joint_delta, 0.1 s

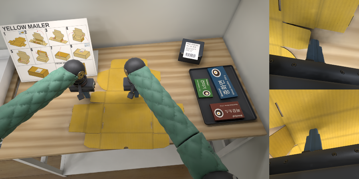R joints 21 35 -26 84 40 -90 30, 756 -422 32, -1 0 -100, 23 97 0, 0. L joints 47 -2 -66 57 41 -84 38, 813 -181 29, 0 0 -100, 23 97 0, 0. Torso joints 930. Base. Camera 298 -343 832, 52 -8 -85, -22 -97 -4

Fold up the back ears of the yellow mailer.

R498496498490496511497500 L496496500487497513494501 B500500500
